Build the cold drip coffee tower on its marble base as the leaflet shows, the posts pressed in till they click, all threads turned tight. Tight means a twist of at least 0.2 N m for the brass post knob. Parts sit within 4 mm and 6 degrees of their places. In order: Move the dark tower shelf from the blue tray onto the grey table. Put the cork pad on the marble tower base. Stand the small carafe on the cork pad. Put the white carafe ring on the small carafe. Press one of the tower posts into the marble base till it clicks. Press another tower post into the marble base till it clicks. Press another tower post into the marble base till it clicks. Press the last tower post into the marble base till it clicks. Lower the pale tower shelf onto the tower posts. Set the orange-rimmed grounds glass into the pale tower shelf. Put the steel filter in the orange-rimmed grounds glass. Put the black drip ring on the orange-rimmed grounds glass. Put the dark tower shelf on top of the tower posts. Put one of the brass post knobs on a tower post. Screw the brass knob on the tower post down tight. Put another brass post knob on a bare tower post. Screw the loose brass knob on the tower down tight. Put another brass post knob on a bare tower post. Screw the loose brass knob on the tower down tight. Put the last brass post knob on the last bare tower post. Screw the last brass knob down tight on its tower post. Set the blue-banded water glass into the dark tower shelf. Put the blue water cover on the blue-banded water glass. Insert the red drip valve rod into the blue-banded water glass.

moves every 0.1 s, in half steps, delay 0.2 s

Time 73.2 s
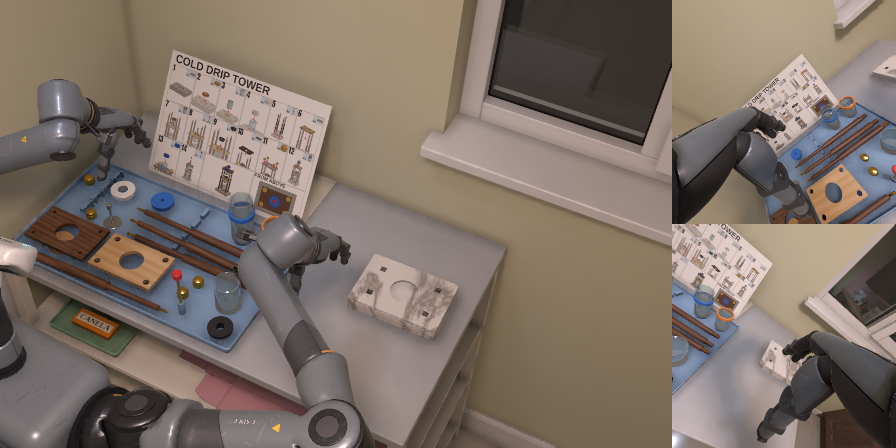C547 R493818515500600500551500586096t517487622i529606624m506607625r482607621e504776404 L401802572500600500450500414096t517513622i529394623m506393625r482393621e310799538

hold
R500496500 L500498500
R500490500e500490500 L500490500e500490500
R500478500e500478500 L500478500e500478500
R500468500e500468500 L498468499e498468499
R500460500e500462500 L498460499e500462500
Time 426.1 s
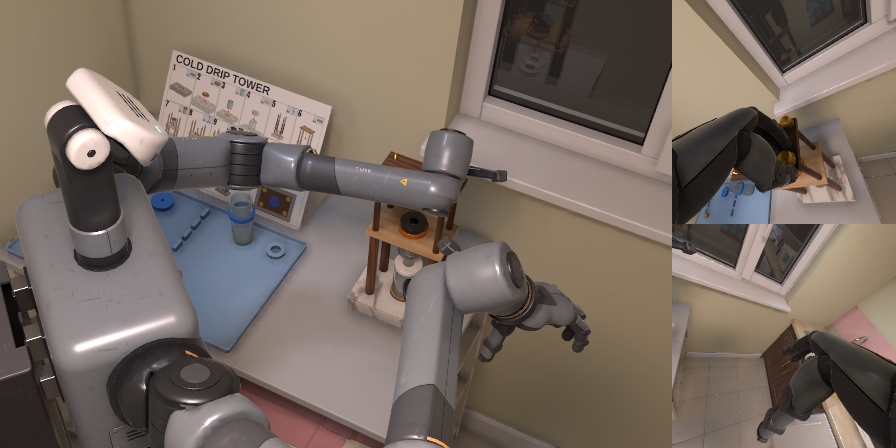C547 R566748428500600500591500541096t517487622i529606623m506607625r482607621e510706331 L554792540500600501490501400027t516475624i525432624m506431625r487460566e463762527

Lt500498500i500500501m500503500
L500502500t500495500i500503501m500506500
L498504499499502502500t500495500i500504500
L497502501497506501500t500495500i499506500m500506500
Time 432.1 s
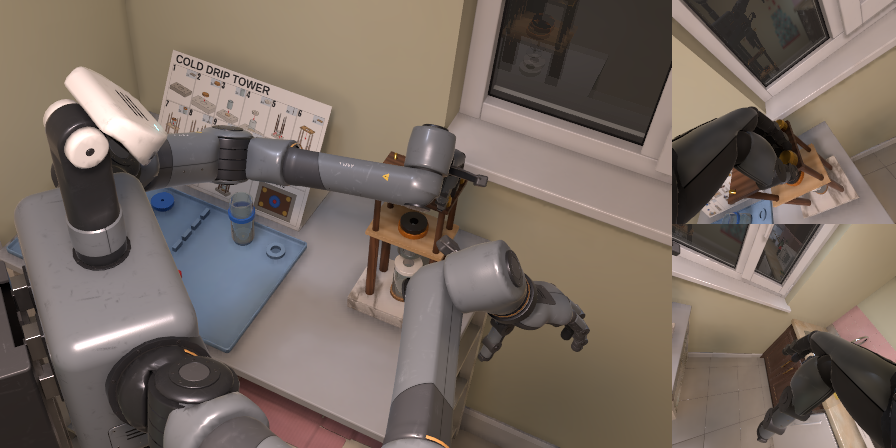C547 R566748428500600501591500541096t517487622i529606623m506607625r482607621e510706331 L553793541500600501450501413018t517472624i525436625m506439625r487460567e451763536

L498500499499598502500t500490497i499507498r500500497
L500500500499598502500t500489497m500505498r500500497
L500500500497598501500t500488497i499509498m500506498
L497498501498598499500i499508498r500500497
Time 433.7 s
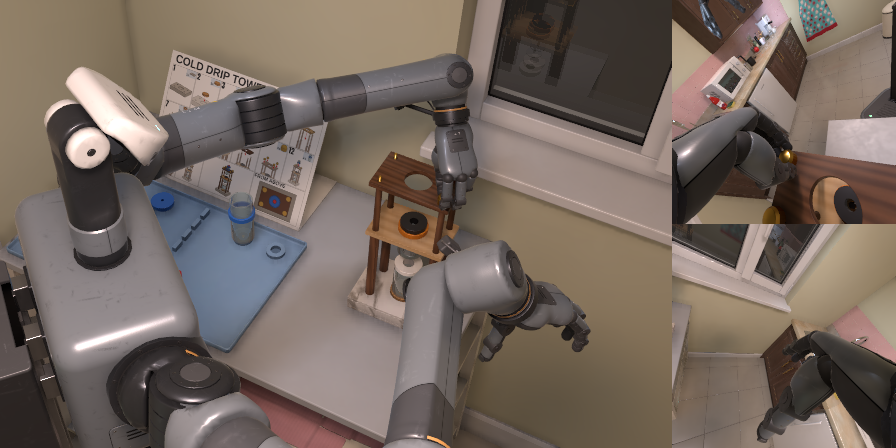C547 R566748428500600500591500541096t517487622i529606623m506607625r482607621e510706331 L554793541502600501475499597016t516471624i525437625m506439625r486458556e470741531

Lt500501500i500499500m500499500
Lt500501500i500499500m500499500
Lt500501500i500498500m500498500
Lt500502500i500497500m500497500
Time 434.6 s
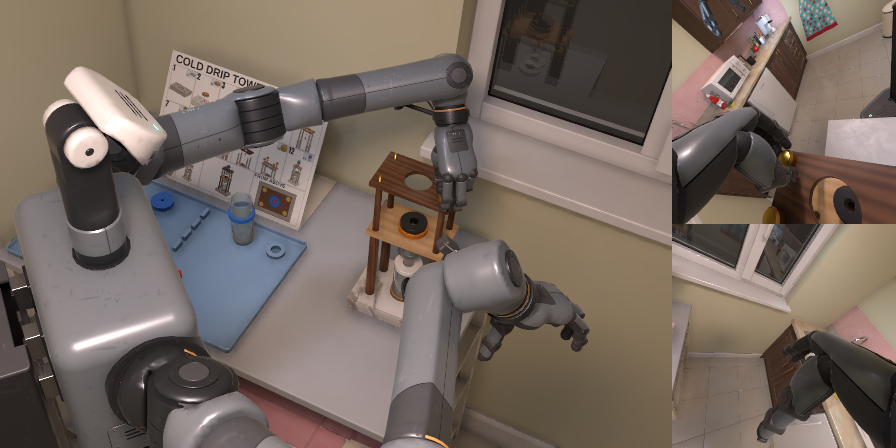C547 R566748428500600500591500541096t517487622i529606623m506607625r482607621e510706331 L553792541501600501475499597029t517477623i526431625m506430624r487459560e470741531

L499500502499486502500t500499500m500501500r500501504
L499500502499468502500r500500503
L497500503499440502500
L495498502500418500500
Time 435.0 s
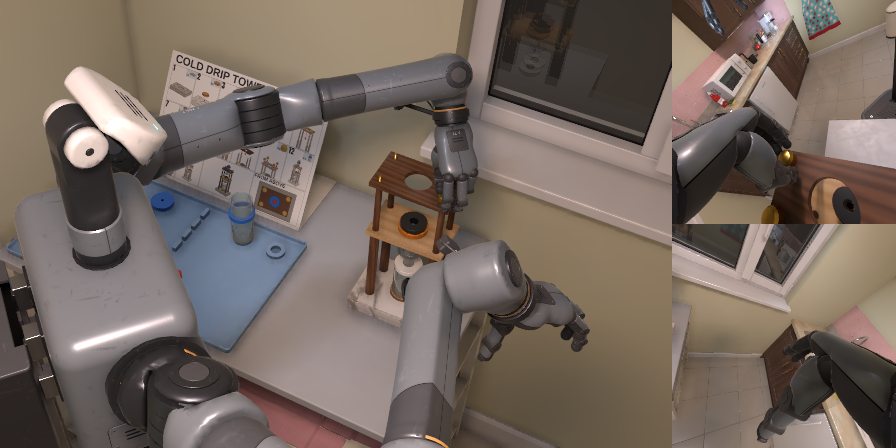C547 R566748428500600500591500541096t517487622i529606623m506607625r482607621e510706331 L554793541500600501464499593028t517475624i526431625m506431625r487460566e466744534

L496498500501406498500
L496498498501400498500
L500500496501400498500
L502500496499400497500i500501499
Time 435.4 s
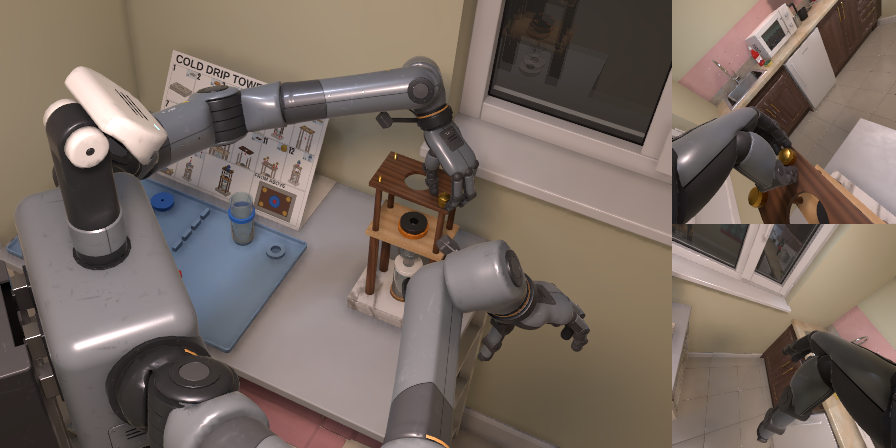C547 R566748428500600500591500541096t517487622i529606623m506607625r482607621e510706331 L553793542499600502418498558027t517475624i526431625m506431625r487460567e447752544

L503500499499398497500
L503502499501398498500
L501502498501398498500
L501500498501398498500
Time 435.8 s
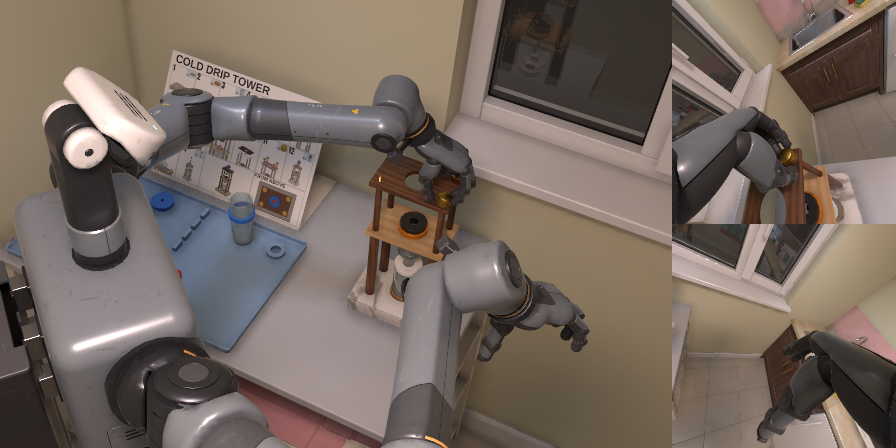C547 R566748428500600500591500541096t517487622i529606623m506607625r482607621e510706331 L553792541499600501403499476027t517475624i525432624m506431625r487460567e441757544

L503498499502398501500
L503500499502398501500
L503502499502398501500e576504447
L501502498501404503500
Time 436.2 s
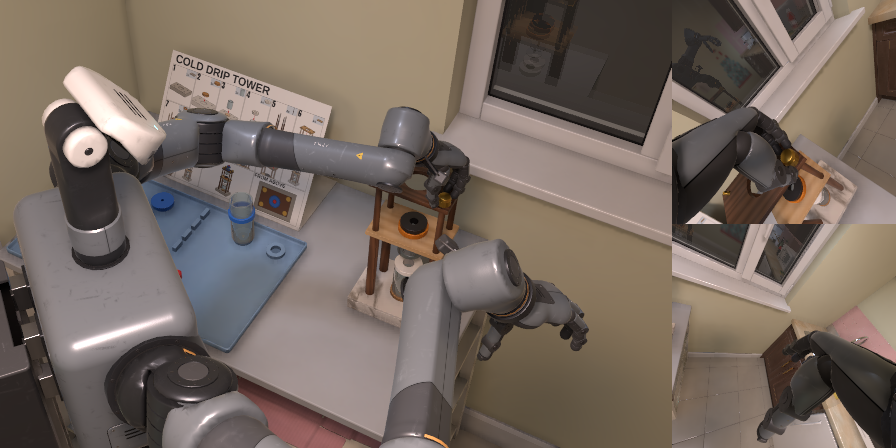C547 R566748428500600500591500541096t517487622i529606623m506607625r482607621e510706331 L553792541500600500438500421027t517475624i525432624m506431625r487460567e452763536

L499500497501438503500
L498500499501476503500
hold
L497498501
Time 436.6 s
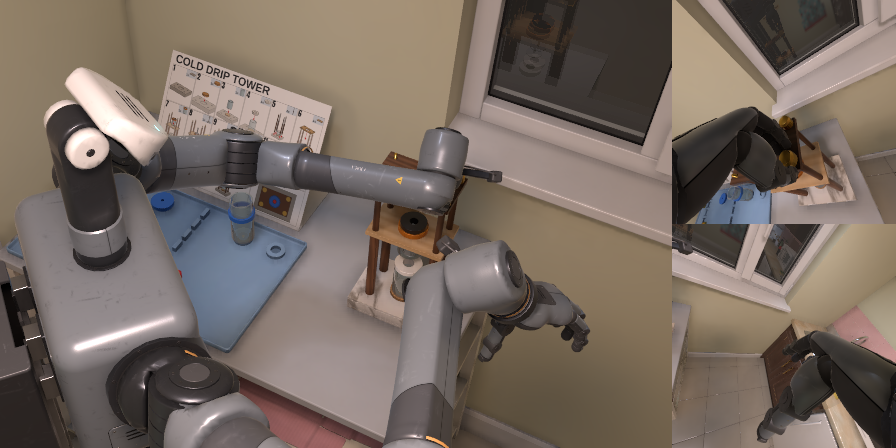C547 R566748428500600500591500541096t517487622i529606623m506607625r482607621e510706331 L554793541500600501490501401027t517475624i525432624m506431625r487460567e462762528

hold
hold
Lt500494500i500504500m500505500
L502502496500502500500
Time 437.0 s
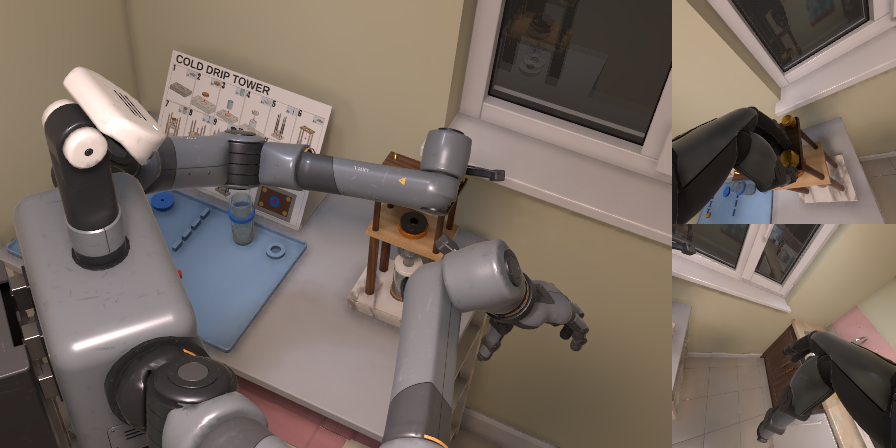C547 R566748428500600500591500541096t517487622i529606623m506607625r482607621e510706331 L553792541499600501491501400027t517475624i525432624m506431625r487460567e463762528

L502502496500506500500m500505500
L500500500500508500500t500500499i500504501m500505500
L499500502500514500500t500498499i500499500m500501500
L500500500500526500500t501493498i500501499m500502499r500500499
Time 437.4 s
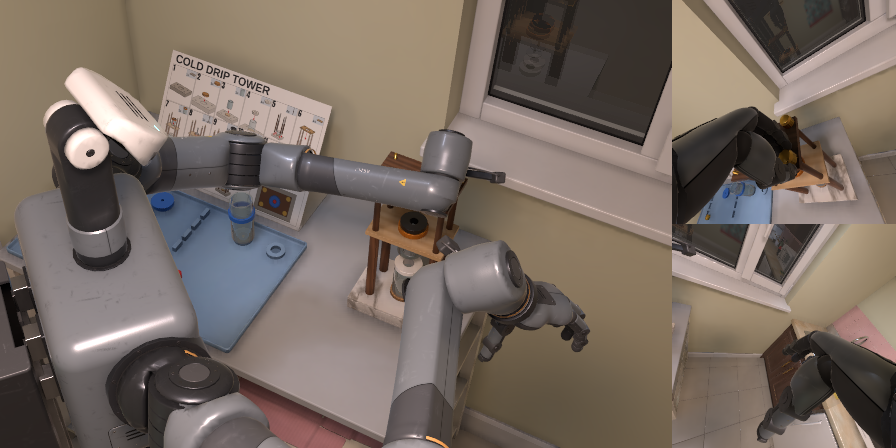C547 R566748428500600500591500541096t517487622i529606623m506607625r482607621e510706331 L554793540499600501488501401019t517471624i525434625m506436625r487460567e462762528

L498500499500546500500t501488497i500503498m500502498r500500497
L497500501500572500500t501487497i500506499m500504498
L497498501498590499500r500500497
L499498502498598499500m500505498r500500497
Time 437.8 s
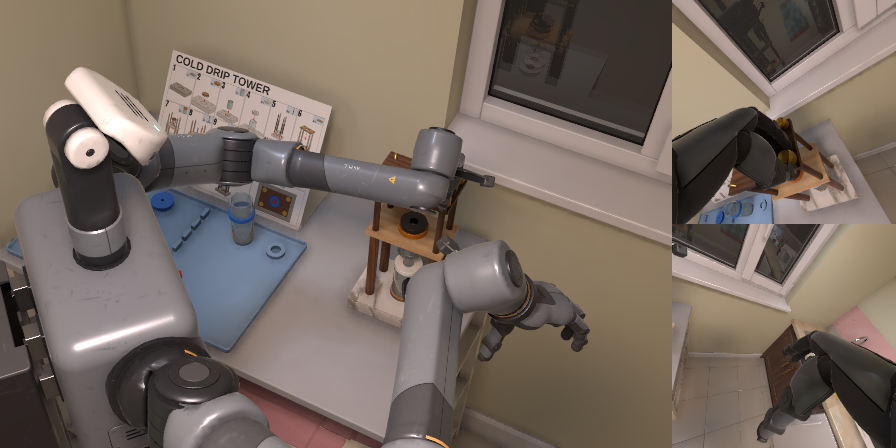C547 R566748428500600501591500541096t517487622i529606623m506607625r482607621e510706331 L554793540499600501461501408017t517469623i525434624m506437624r487460565e454763534

L499498502500598500500i500506498r500500497
L499498502500598500500r500500497
L500498500498598499500
L500498500498598499500t500490497r500499497
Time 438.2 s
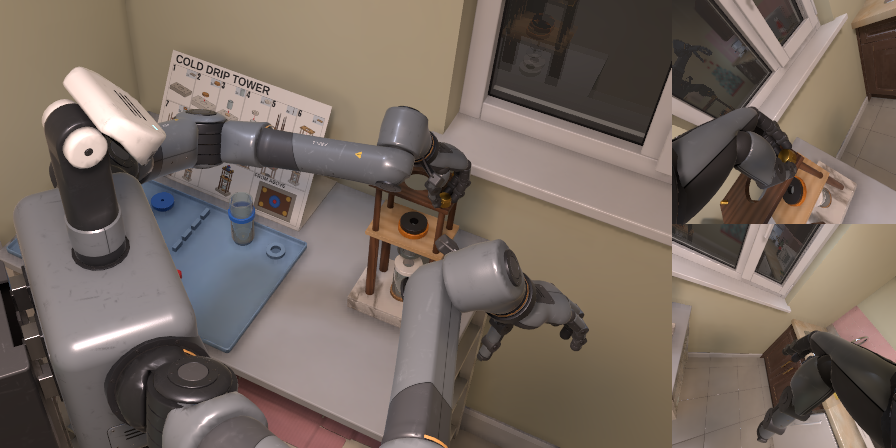C547 R566748428500600500591500541096t517487622i529606623m506607625r482607621e510706331 L553793541499600502410500457016t517469623i525434625m506437624r487460561e442760543

L499498502500598500500
L502498501500598500500
L502498501497600501500r500499498
L502498501497600501500
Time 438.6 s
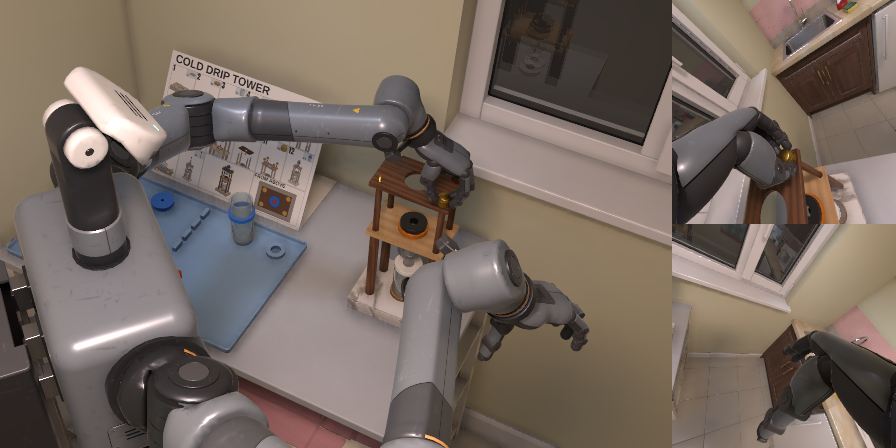C547 R566748428500600500591500541096t517487622i529606623m506607625r482607621e510706331 L553793541500600502404499529016t517469623i525434624m506437624r487459558e444753545

L503498499499598502500
L503498499500598500500
L502498496498580499500
L500496496499542502500
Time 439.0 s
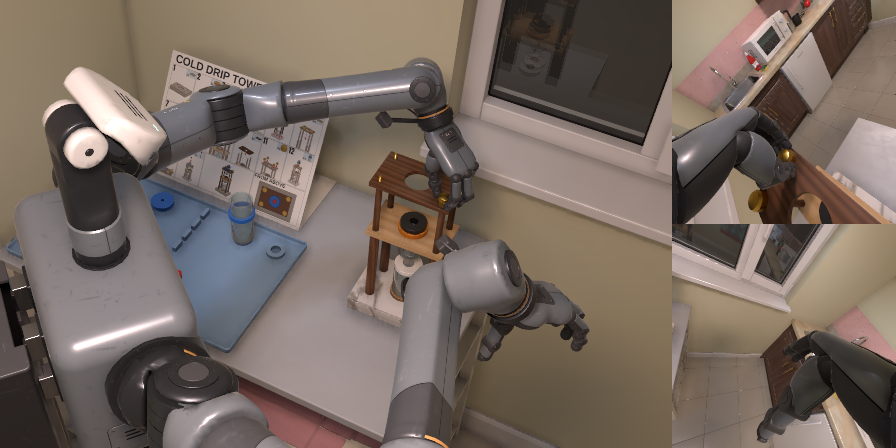C547 R566748428500600500591500541096t517487622i529606623m506607625r482607621e510706331 L553793542501600501457499591016t517469623i525435624m506437624r487458557e463745536

hold
hold
hold
L499496497499494502500t500494498i500503499m500502499
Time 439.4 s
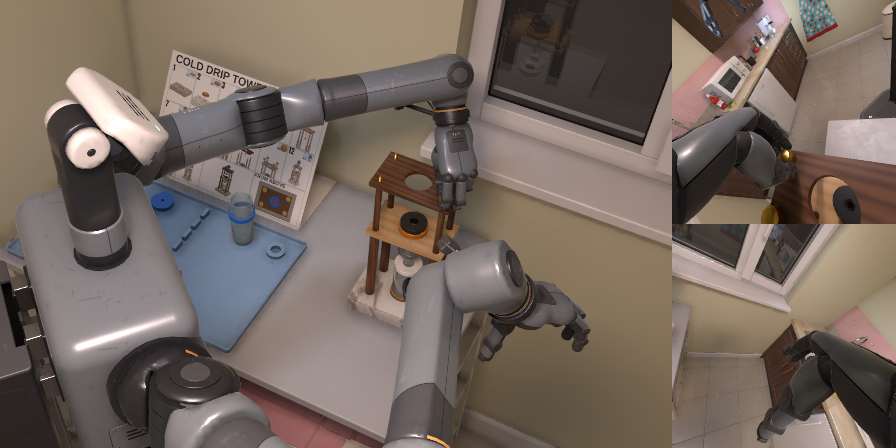C547 R566748428500600500591500541096t517487622i529606623m506607625r482607621e510706331 L553793541501600501475500597016t517469623i525435624m506438624r487458557e470741531

L499496497499484502500t500499500i500501500m500501500
L499496497502458501500t500501500i500499500m500499500
L498496499502430501500t500501500i500498500m500498500
L496496500500414500500t501501500i500497500m500497500
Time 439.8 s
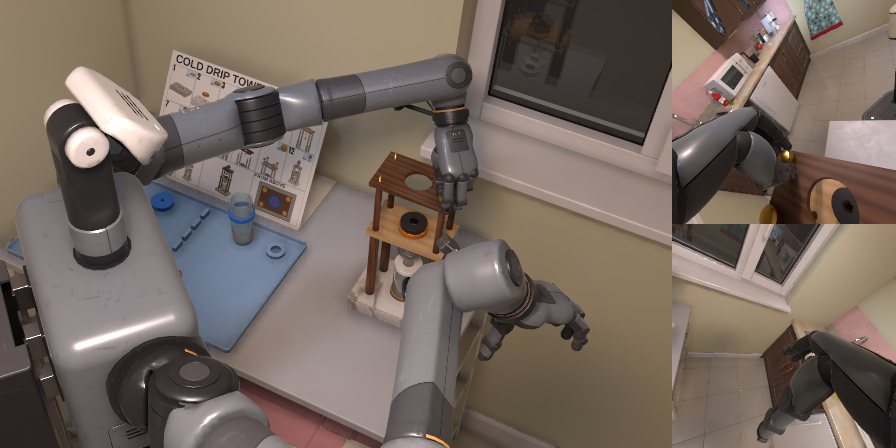C547 R566748428500600500591500541096t517487622i529606623m506607625r482607621e510706331 L554793541499600501466499594018t517471624i525435624m506437624r487458557e465745535

L494498498499404497500t501501500i500497500m500497500
L496502498499398497500
L499502497499400497500i500501500m500499500
L501502498501400498500
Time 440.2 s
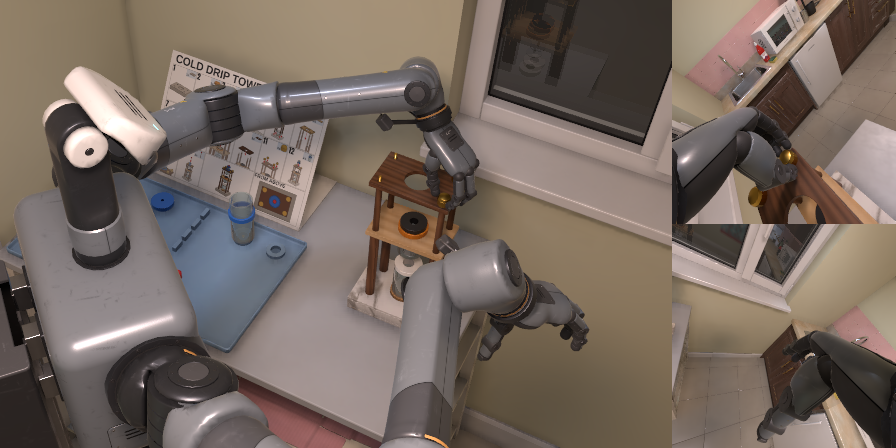C547 R566748428500600500591500541096t517487622i529606623m506607625r482607621e510706331 L553792541499600501410499544024t517473624i525432624m506433624r487458557e445753545

L501502498500398500500i500501500
L500502500500398500500
L501502503503396499500
L502502501503394499500m500501499
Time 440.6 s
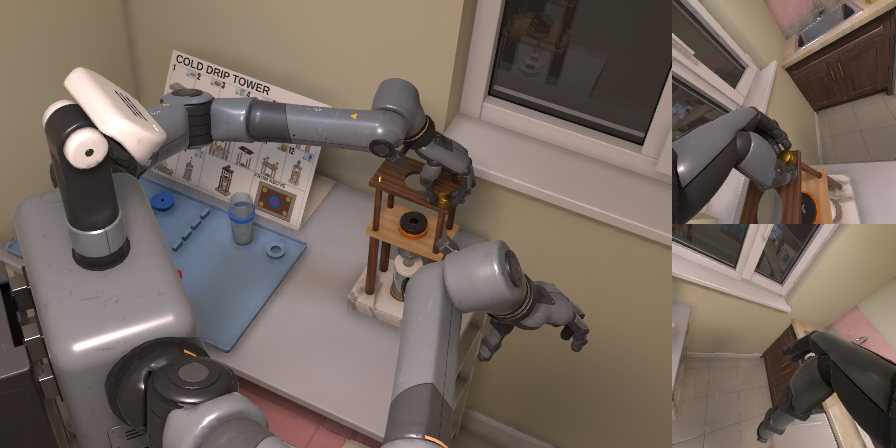C547 R566748428500600500591500541096t517487622i529606623m506607625r482607621e510706331 L553792540499600500404499471024t517473624i525433624m506433624r487458557e441758544

L502500501502394501500
L502502501502396501500e574508450
L502502501502396501500
L500500500503416503500t500501500m500498501r500501504
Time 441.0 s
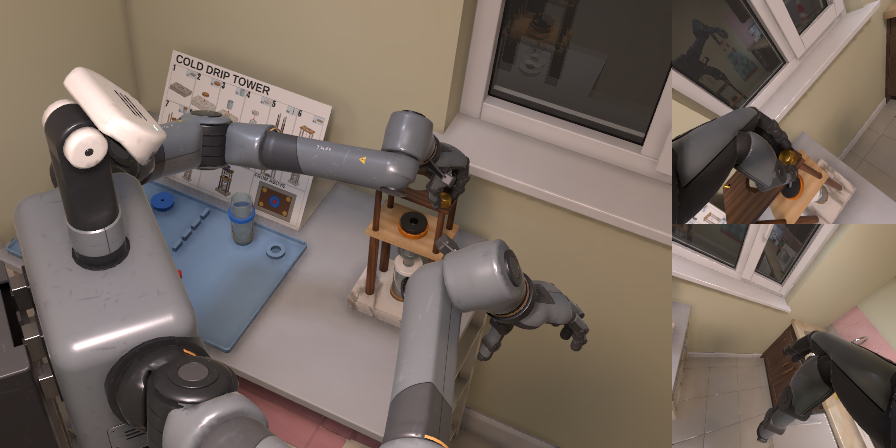C547 R566748428500600500591500541096t517487622i529606623m506607625r482607621e510706331 L553792540501600500453500411023t517473624i525433624m506434623r487458557e454762535

L499500497503456503500t500502500i500499500r500502506
Lm500498501r500502507
Lr500501505
Lr500500504
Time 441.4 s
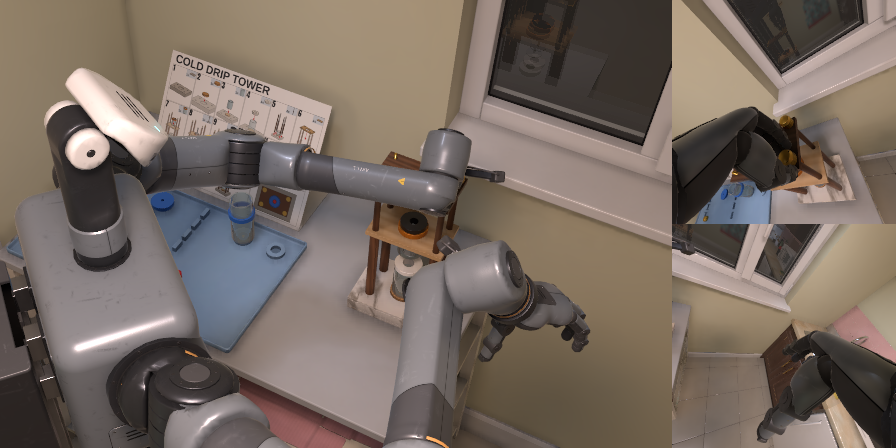C547 R566748428500600500591500541096t517487622i529606623m506607625r482607621e510706331 L554792540500600501491501400025t517474624i525432624m506432624r487459561e463762528

hold
L500500500t500497500i500501500m500502500r500500502
L500502500499502502500t500495500i500504500m500505500
L499502502497504501500
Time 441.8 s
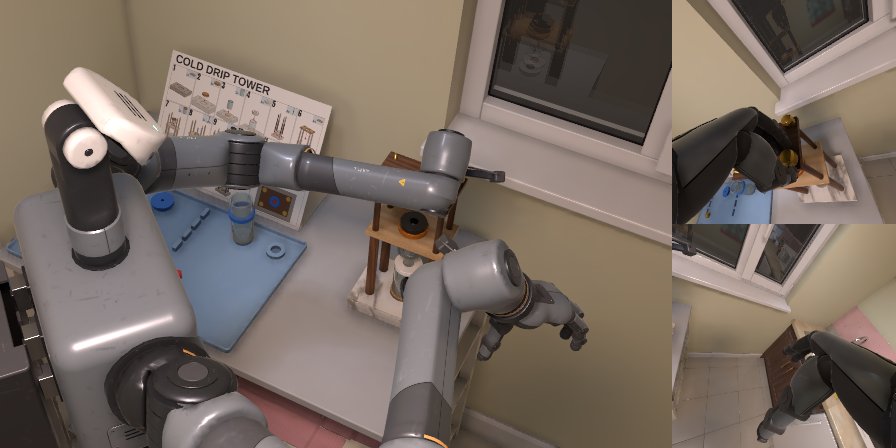C547 R566748428500600500591500541096t517487622i529606623m506607625r482607621e510706331 L553792540500600501490501400026t517475624i525432624m506432625r487460566e463762528

L498502504498506499500t500495500i500504500m500505500
L499500502500510500500t499500500i500498500m500505500
L499500502500520500500t500497499i500501500m500501499
L499502502500532500500t500492497i500503499m500502498r500499498
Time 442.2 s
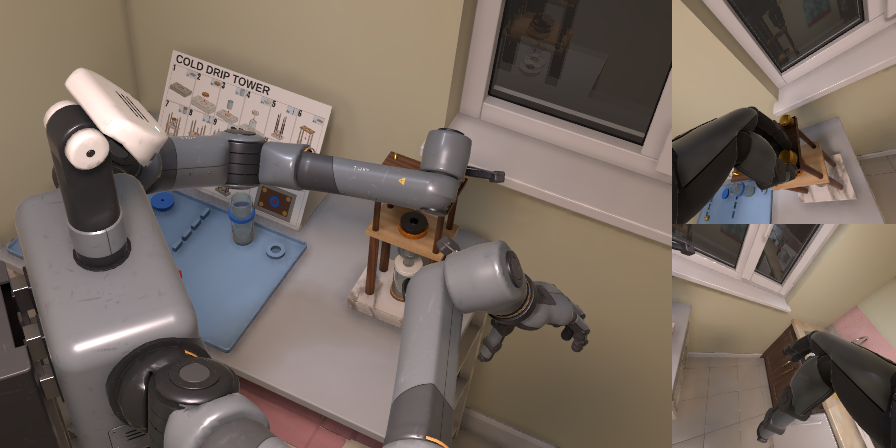C547 R566748428500600500591500541096t517487622i529606623m506607625r482607621e510706331 L553793541499600500486500401019t517472624i525434625m506437625r487460566e462762529

L499500502500558500500t501490497r500500497
L499500502498584499500i500503499m500503499
L498498504498596499500t500490498i500504499r500500497
L498498504499598497500t500489497m500504499r500500497
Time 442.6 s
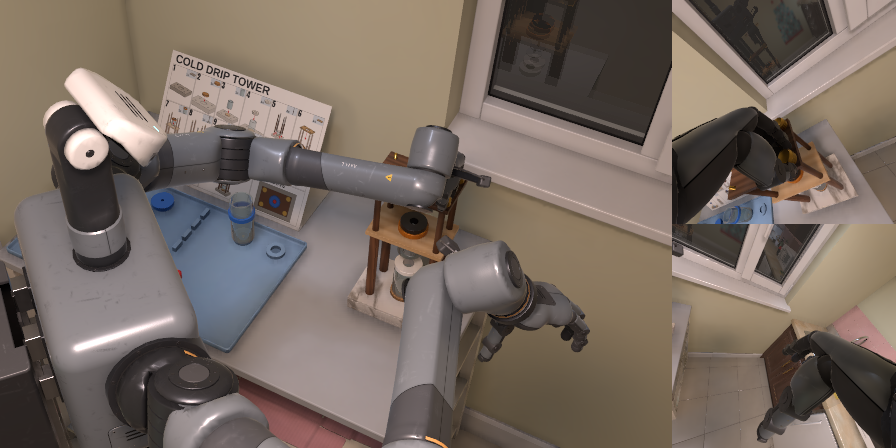C547 R566748428500600501591500541096t517487622i529606623m506607625r482607621e510706331 L553793541499600500454500411017t517470623i525435624m506437624r487460564e452763536

L499498502499598497500i500505499
L500498500500600500500r500500497
L500498500500600500500
L500498500498598499500
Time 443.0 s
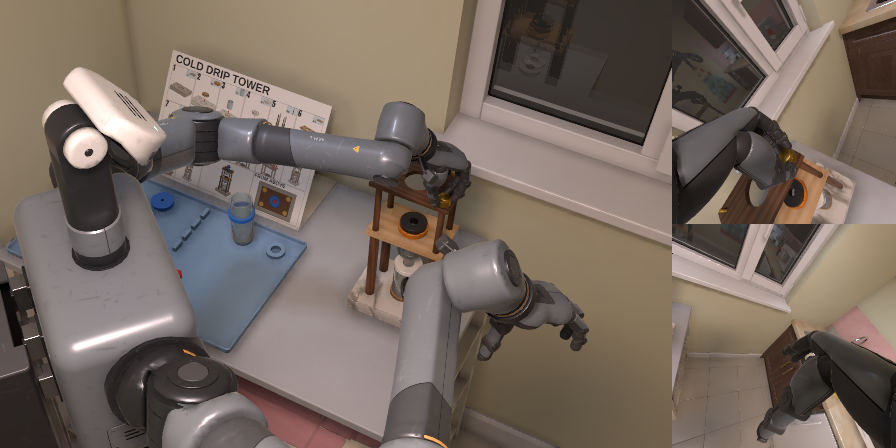C547 R566748428500600500591500541096t517487622i529606623m506607625r482607621e510706331 L553793541499600501406499466016t518469623i525434624m506437624r487460561e441759543

L499498502498598499500t500491498i500506499r500499498
L500498500498598499500
L500498500498600499500
L500500500497600501500m500505498r500499498
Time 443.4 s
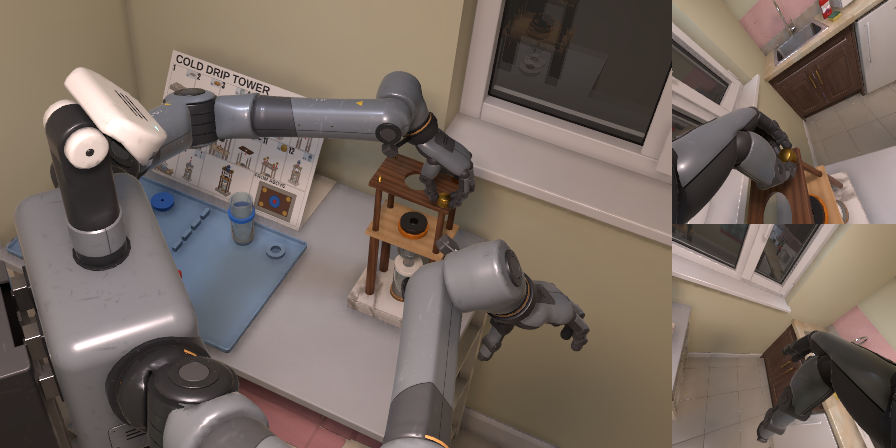C547 R566748428500600500591500541096t517487622i529606623m506607625r482607621e510706331 L553793542499600502407499538016t517469623i525434625m506437624r487459559e446753545

L503500499499598502500
L503500499500594500500
L499498497500562500500
L499498497500524500500
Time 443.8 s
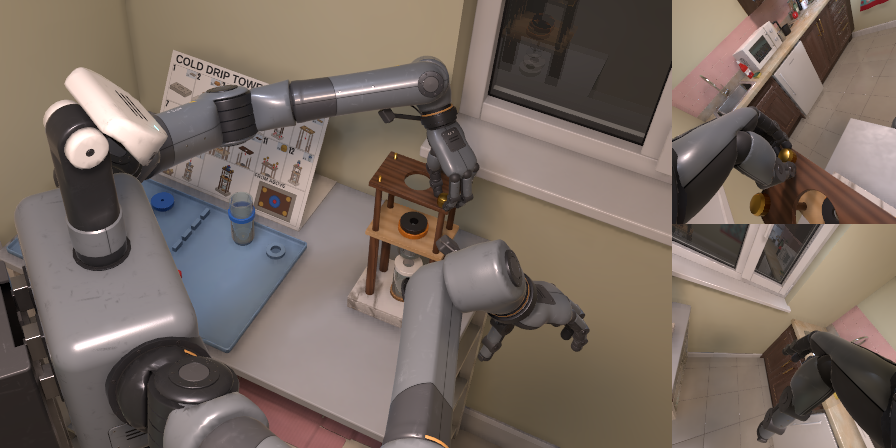C547 R566748428500600500591500541096t517487622i529606623m506607625r482607621e510706331 L554793542500600501457499590016t517469623i525435625m506437624r487458556e467743533

L498498499
hold
L498498499502498501500t501491498i500504499m500503499r500499500
L498498499502492501500t501497499i500502499m500501499
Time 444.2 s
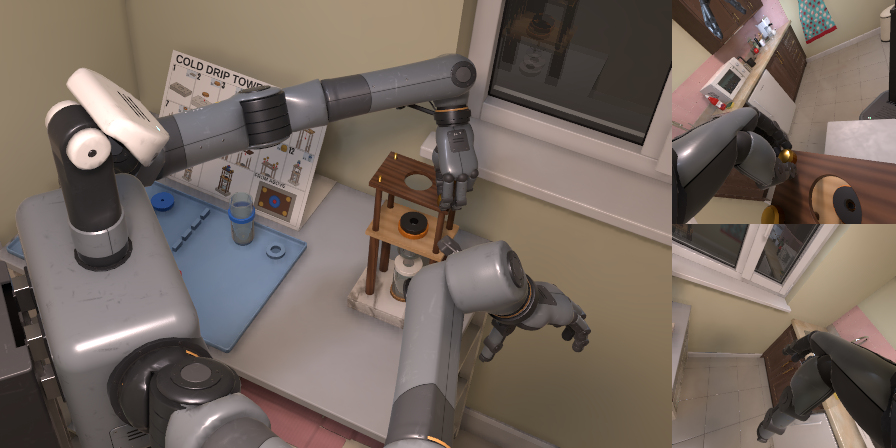C547 R566748428500600500591500541096t517487622i529606623m506607625r482607621e510706331 L554793542500600500476500597016t517470623i525435625m506438624r487458556e472740530

L496498498503484499500t500501500i500499500m500500499r500501500
L496498500503460499500t500501500m500499500r500501500
L496498500502432501500t501501500i500498500m500498500
L496498500500414500500t501502500i500497500m500498500
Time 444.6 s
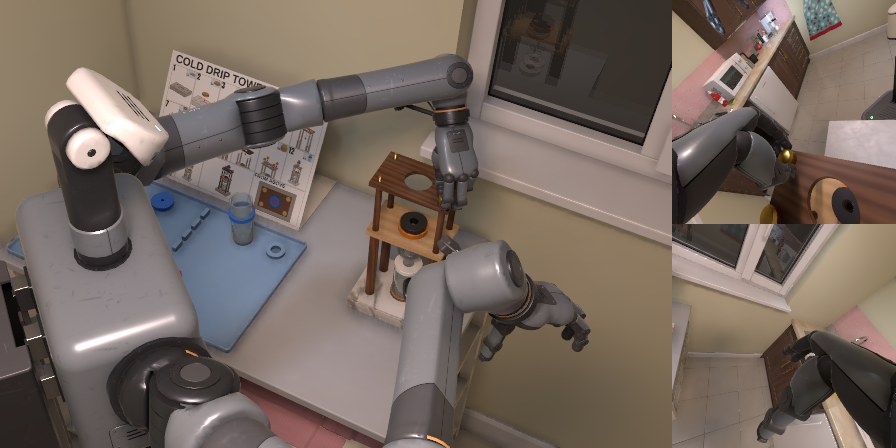C547 R566748428500600500591500541096t517487622i529606623m506607625r482607621e510706331 L554793541500600501467499594019t516472624i525435624m506437624r486458556e465745535

L496498500499404497500t501503500i500496500m500497500
L498500499500398496500i500498500
L501500498500398496500
L501500498499398497500
